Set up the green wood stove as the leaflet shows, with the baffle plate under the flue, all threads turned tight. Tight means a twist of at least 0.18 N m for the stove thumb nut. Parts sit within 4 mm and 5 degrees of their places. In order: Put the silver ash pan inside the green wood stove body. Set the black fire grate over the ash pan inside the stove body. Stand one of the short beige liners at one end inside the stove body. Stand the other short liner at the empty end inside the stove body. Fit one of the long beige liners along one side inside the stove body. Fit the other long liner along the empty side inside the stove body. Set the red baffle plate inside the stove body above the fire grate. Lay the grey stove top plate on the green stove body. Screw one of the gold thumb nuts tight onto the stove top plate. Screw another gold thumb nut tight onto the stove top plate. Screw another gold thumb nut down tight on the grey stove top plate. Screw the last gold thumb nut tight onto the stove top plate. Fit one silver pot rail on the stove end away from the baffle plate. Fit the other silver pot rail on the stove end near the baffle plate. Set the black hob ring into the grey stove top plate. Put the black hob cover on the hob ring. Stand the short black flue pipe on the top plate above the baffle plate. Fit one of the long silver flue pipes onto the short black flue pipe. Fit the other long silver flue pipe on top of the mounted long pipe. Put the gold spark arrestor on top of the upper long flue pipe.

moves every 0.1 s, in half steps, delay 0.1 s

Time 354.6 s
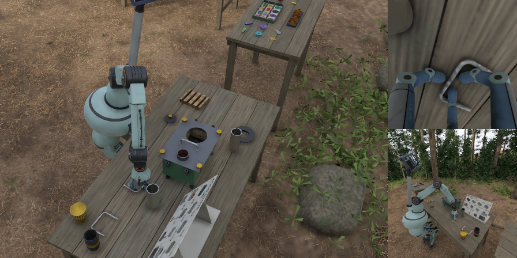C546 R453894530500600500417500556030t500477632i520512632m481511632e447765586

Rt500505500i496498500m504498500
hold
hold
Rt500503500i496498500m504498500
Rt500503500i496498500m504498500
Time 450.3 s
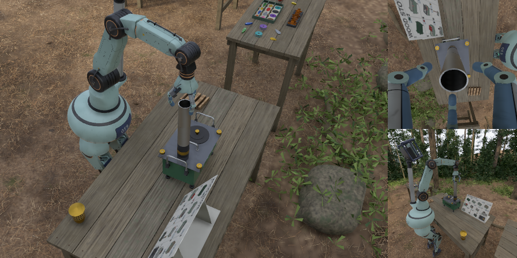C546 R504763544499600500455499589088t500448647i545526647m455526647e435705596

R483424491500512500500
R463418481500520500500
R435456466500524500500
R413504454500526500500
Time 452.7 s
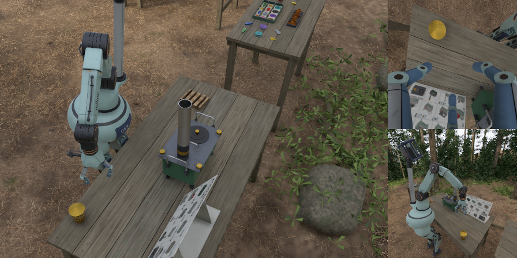C546 R410825494500600501558499582088t500448647i545526647m455526647e414713567

R422582458498524502500
R424582458498520500500
R434588462498512500500
R442592470
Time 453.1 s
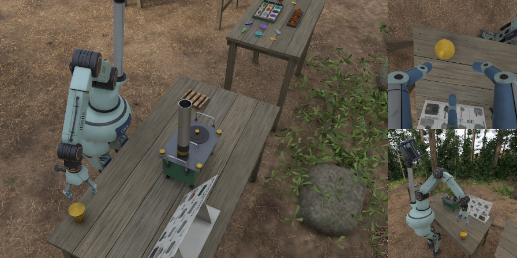C546 R391846484501600500571499571088t500448647i545526647m455526647e404727548

R467576482
R487554492
R498532498
R500520500
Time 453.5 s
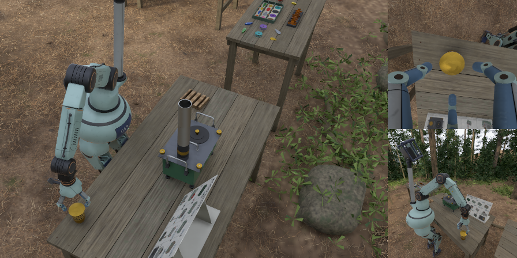C546 R387859481500600500571500571088t500448647i545526647m455526647e401735542

hold
hold
hold
R498518500
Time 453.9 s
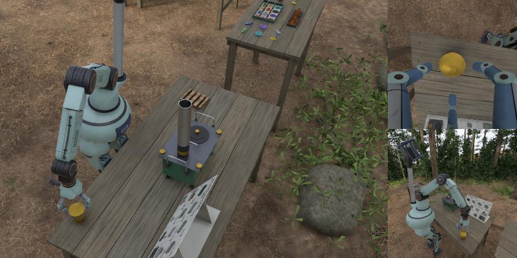C546 R387860481500600500571500571088t500448647i545526647m455526647e401736541

R494538499
R494554501502500502500
R494560501
R496556499
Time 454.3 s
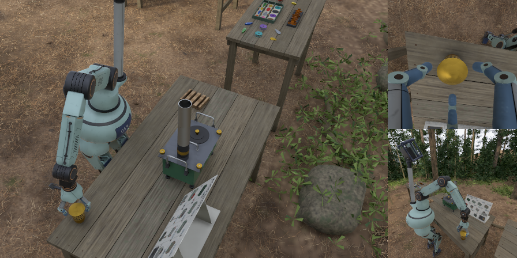C546 R386869481499600500571500571088t500448647i545526647m455526647e401740538

R498544500
R500530500
R500518500
hold
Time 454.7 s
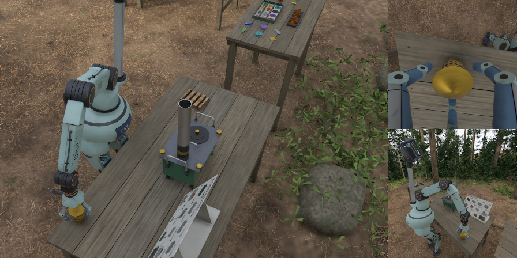C546 R385877481499600500571500571088t500448647i545526647m455526647e400747534

hold
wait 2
Rt500505500i496498500m504497500
hold
Rt500505500i496498500m504497500
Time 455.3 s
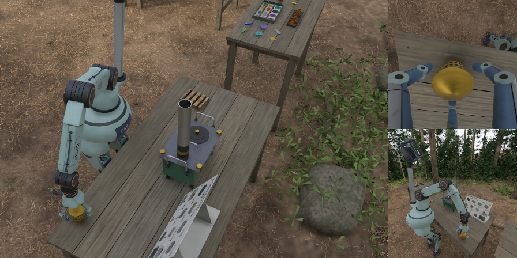C546 R385877481499600500571500571085t500450647i544525647m456525647e400747534

Rt500505500i496498500m504498500
Rt500505500i496498500m504498500
Rt500505500i496498500m504498500
Rt500505500i496498500m504498500
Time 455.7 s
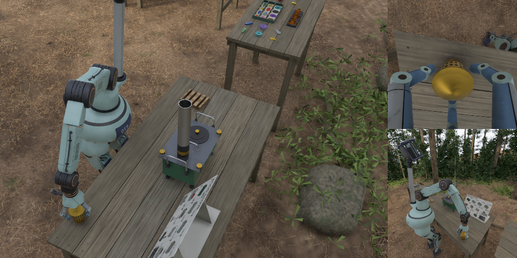C546 R385877481499600500571500571074t500456647i540523647m461523647e400747534

Rt500505500i495498500m504498500
Rt500505500i495497500m504497500
Rt500505500i495497500m504497500
Rt500505500i495497500m505497500
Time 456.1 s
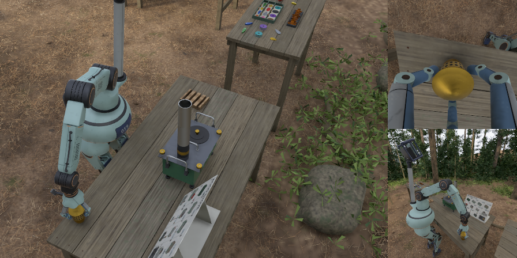C546 R385877481499600500571500571063t500462647i535520647m465520647e400747534

Rt500506500i495497500m505498500
Rt500506500i495497500m505498500
Rt500500499i498499500m505498500
Rt500506498i492495498m508495498
Rt500519493i477486490m522487490
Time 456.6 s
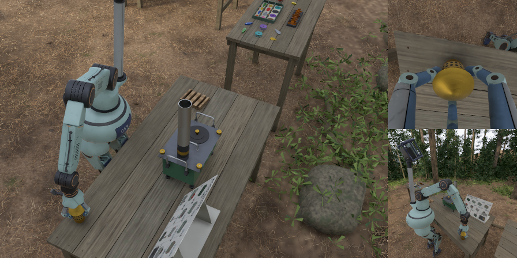C546 R385877481499600500571500571054t500466647i531518647m469518647e400747534

Rt500530487i464480480m534480481
Rt500532485i462478476m537478477
R502492500
R500480500t500530486
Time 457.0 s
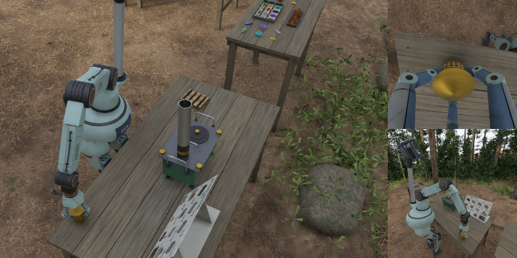C546 R385877481499600500571500571050t500469646i529517646m471517646e400747534

R505456505500496500500
R516426511500490500500
R533406518500484500500
R552402529500480500500
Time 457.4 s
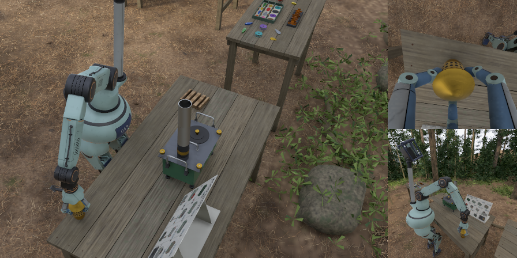C546 R387868482499600500568501573050t500469646i529517646m471518646e401740538

R565404536500478500500
R568410538502478498500
R570414541502476498500
R570416541500476500500
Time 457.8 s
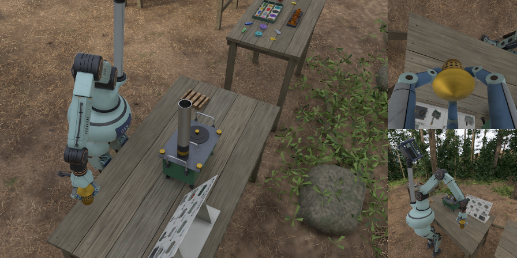C546 R401845490500600500554501584050t500469646i529517646m471518646e411721555

R572412541500478500500
R572412539502478500500
R572412539502478500500
R572412539502478498500
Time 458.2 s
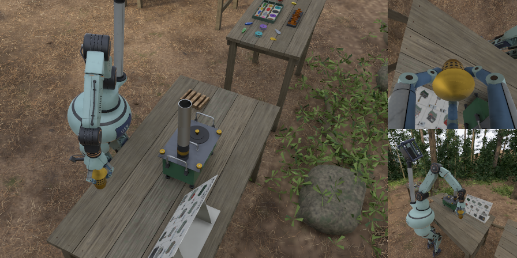C546 R415829498499600499541501591050t500469646i529517646m471518646e416712567

R572414541502478498500
R570414539502478498500
R572412539500478500500
R572414539500478500500
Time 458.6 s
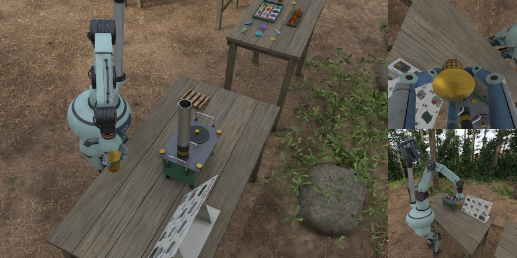C546 R432808508499600499523501597050t500469646i529517646m471518646e420704586

R572414539502478498500
R572412539502478498500
R572414539502478500500
R574412541500478500500
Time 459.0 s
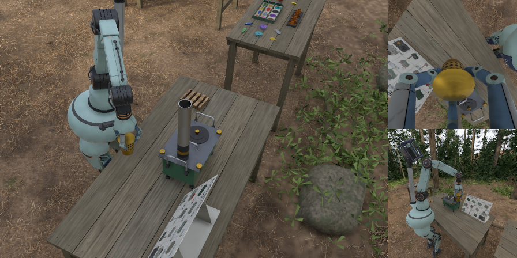C546 R446792516499600499509501600050t500469646i529517646m471518646e420701595

R572414539500478498500
R570414539502478498500
R572414539502478500500
R574412539500478500500t500529487m536476477
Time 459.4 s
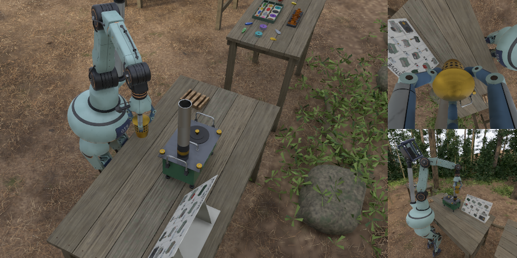C546 R463770526499600499490501599050t500469646i529517646m471518646e420700602

R574412539500478498500
R572414539502478498500
R572414539502476500500
R574414539502476500500
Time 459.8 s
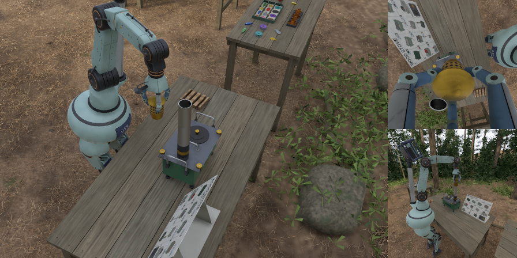C546 R477754534499600499476501597050t500469646i528517646m471517646e423700602

R576418542500478498500
R578422544500478498500
R583434547502482500500
R591458550502490500500
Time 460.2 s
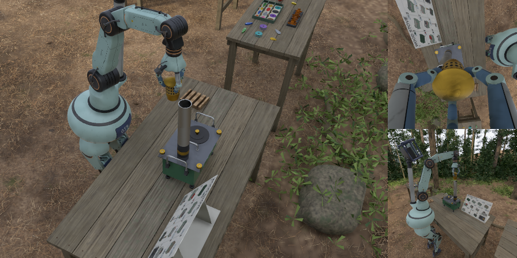C546 R492736543499600498459501591050t500469646i528517646m471517646e431703597

R578496542
R550534527500498498500
R520550512
R505540505
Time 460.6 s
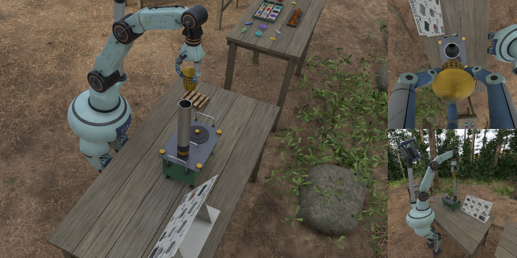C546 R508734552499600498455501589050t500469646i528517646m471517646e442708594

R502522500
R500508500
hold
hold
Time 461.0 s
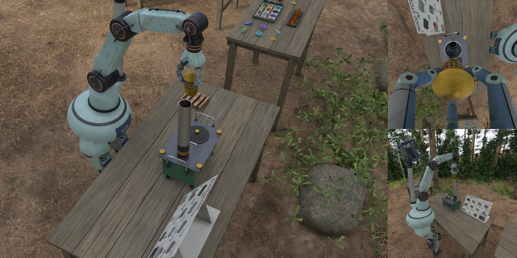C546 R509740553499600499455501589050t500469646i528517646m471517646e440707596

hold
R494504487502500500500
R484510475
R476514463502500502500i464477477m537477476
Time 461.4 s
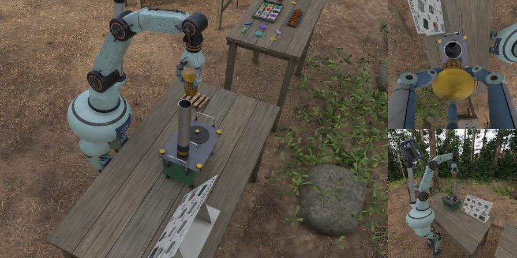C546 R508740551499600500455500589050t500469646i528517646m471517646e439707595

R474516461502500502500
R482526473
R490532486
R497526495500500500500
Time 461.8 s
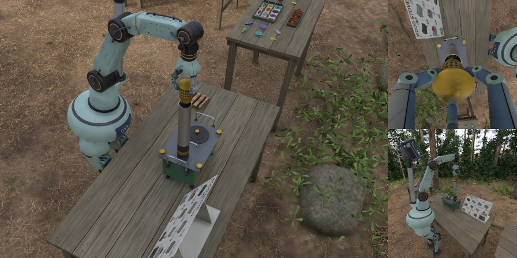C546 R504744544498600501455499589050t500469646i529517646m471517646e438707594

R498520500
R498522500
R498524500
R500520500
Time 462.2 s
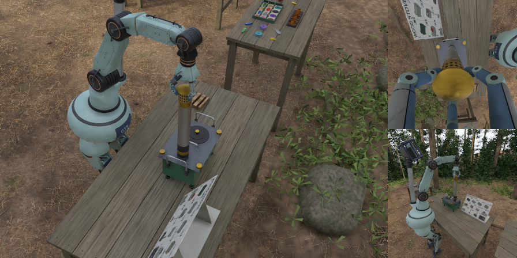C546 R503750544498600501455498589050t500469646i529517646m471517646e437706595

R500514500
hold
hold
hold
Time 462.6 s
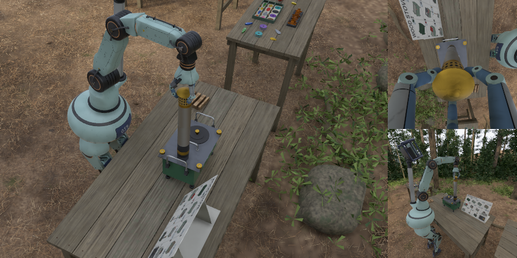C546 R503753544498600501455499589049t500469646i529517646m471517646e436706595

hold
hold
R500502500
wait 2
Rt500515495i480487492m520487492
Rt500501500i499500500m501500500
Rt500498500i502501500m498501500
Rt500496500i503502500m497502500
Rt500489500i508504500m492504500
Rt500475500i521511500m479511500
Rt500473500i523513500m477513500
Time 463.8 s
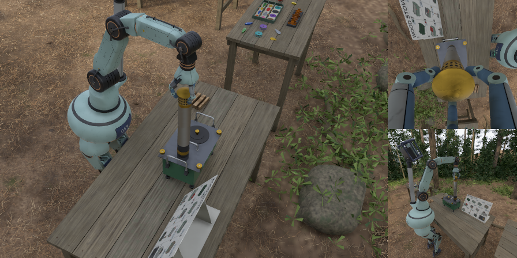C546 R503753544498600501455498589059t500463646i533519646m467519646e436706595

Rt500481500i517510500m483510500
hold
hold
Rm499500500
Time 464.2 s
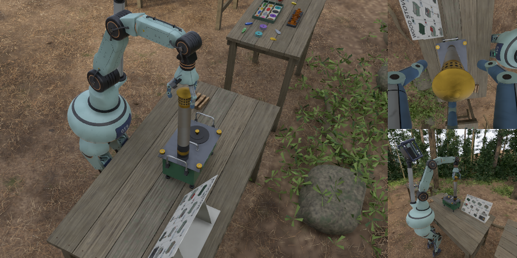C546 R503753544498600501455499589110t500437646i554532647m446532647e436706595

hold
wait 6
R500492500
R500482500
R500468500
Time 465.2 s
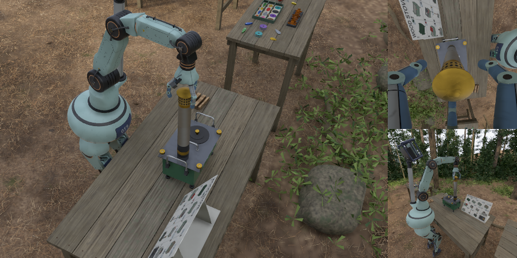C546 R503753544498600501455499589110t500437646i554532647m445531647e436706595

R500454500
R493444505
R484440511
R465452524
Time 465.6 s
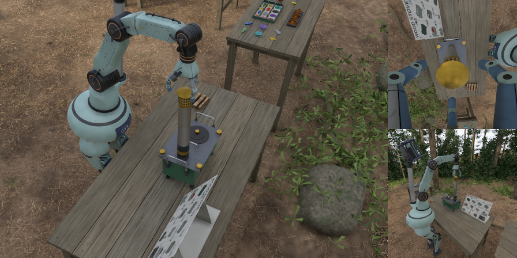C546 R503743544498600501455499589110t500437646i554532647m445531647e438707594

R444474541
R430494551
R426504554
R428510552
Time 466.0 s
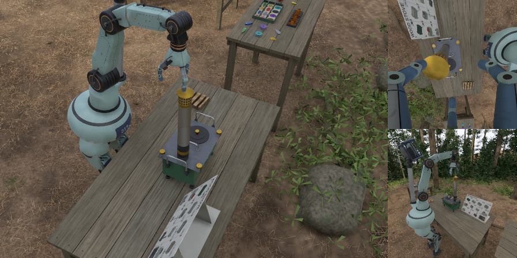C546 R492737552499600501455499589110t500437646i554532647m445531647e427701602

R430514551
R437514546
R446510539
R463506526
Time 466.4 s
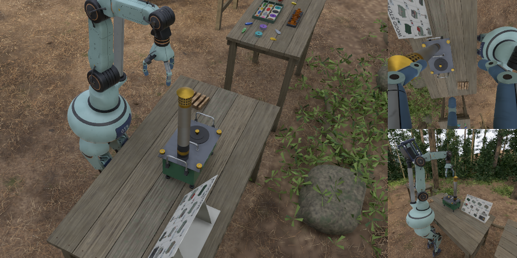C546 R477740563499600501455499589110t500437646i554532647m445531647e411697615

R477506516
R488504508
R495500503
hold
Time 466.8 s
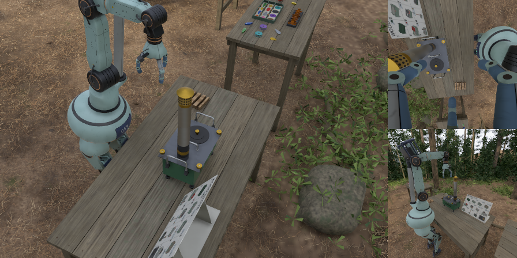C546 R471741567499600501455499589110t500437646i554532647m445531647e405697619

hold
hold
hold
hold
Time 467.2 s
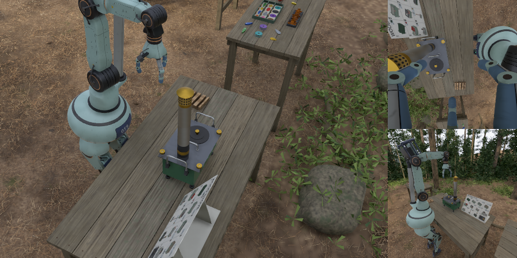C546 R471741567498600501455499589110t500437646i554532647m445531647e405697619

hold
hold
hold
hold
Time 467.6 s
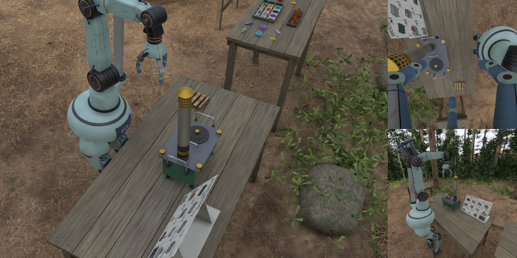C546 R471741567498600501455499589110t500437646i554532647m445531647e405697619

done
